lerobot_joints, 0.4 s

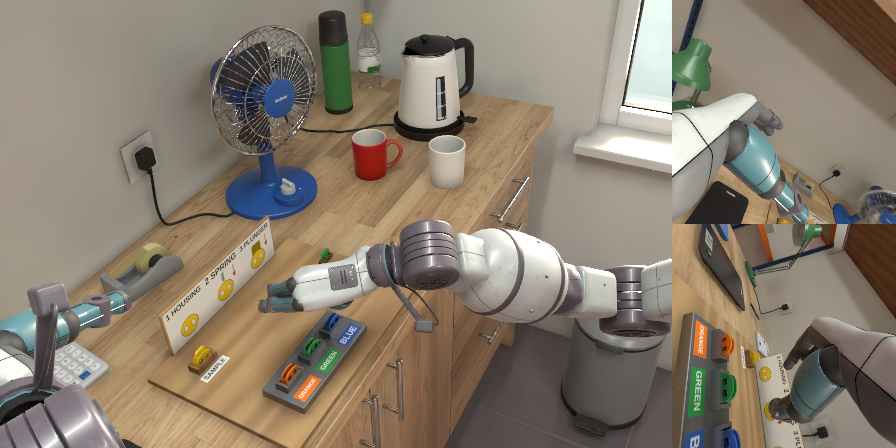R joints 49 30 -25 119 15 -56 -16, 790 -147 118, 73 -21 -65, 56 73 39, 33, tips 21 22 153, 21 96 155, 9 54 93. L joints 75 34 -5 104 60 -76 73, 814 241 457, 31 -87 -37, -94 -34 1, 119, tips 21 13 152, 30 -130 154, 6 -130 154. Torso joints 479. Camera 357 549 873, 35 -72 -60, -92 -38 -8
{"right_j1.pos": 48.9, "right_j2.pos": 30.2, "right_j3.pos": -25.2, "right_j4.pos": 118.8, "right_j5.pos": 14.8, "right_j6.pos": -55.7, "right_j7.pos": -16.3, "right_grip.pos": 28, "right_thumb_x.pos": 21.2, "right_thumb_y.pos": 21.9, "right_thumb_z.pos": 153.4, "right_index_x.pos": 21.3, "right_index_y.pos": 95.9, "right_index_z.pos": 155.0, "right_middle_x.pos": 8.6, "right_middle_y.pos": 54.2, "right_middle_z.pos": 92.6, "left_j1.pos": 74.7, "left_j2.pos": 34.1, "left_j3.pos": -5.2, "left_j4.pos": 104.4, "left_j5.pos": 60.2, "left_j6.pos": -76.4, "left_j7.pos": 73.1, "left_grip.pos": 100, "left_thumb_x.pos": 21.4, "left_thumb_y.pos": 13.5, "left_thumb_z.pos": 151.9, "left_index_x.pos": 29.9, "left_index_y.pos": -129.6, "left_index_z.pos": 153.6, "left_middle_x.pos": 5.8, "left_middle_y.pos": -130.1, "left_middle_z.pos": 154.5, "t1.pos": 478.8}

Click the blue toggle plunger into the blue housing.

{"right_j1.pos": 50.2, "right_j2.pos": 24.9, "right_j3.pos": -16.4, "right_j4.pos": 115.3, "right_j5.pos": 16.8, "right_j6.pos": -67.7, "right_j7.pos": -3.3, "right_grip.pos": 10, "right_thumb_x.pos": 21.2, "right_thumb_y.pos": 36.8, "right_thumb_z.pos": 153.5, "right_index_x.pos": 22.7, "right_index_y.pos": 80.5, "right_index_z.pos": 155.1, "right_middle_x.pos": 8.6, "right_middle_y.pos": 54.3, "right_middle_z.pos": 92.0, "left_j1.pos": 74.7, "left_j2.pos": 34.1, "left_j3.pos": -5.2, "left_j4.pos": 104.4, "left_j5.pos": 60.3, "left_j6.pos": -76.4, "left_j7.pos": 73.1, "left_grip.pos": 100, "left_thumb_x.pos": 21.3, "left_thumb_y.pos": 13.5, "left_thumb_z.pos": 151.9, "left_index_x.pos": 29.9, "left_index_y.pos": -129.5, "left_index_z.pos": 153.6, "left_middle_x.pos": 5.8, "left_middle_y.pos": -130.1, "left_middle_z.pos": 154.5, "t1.pos": 478.8}
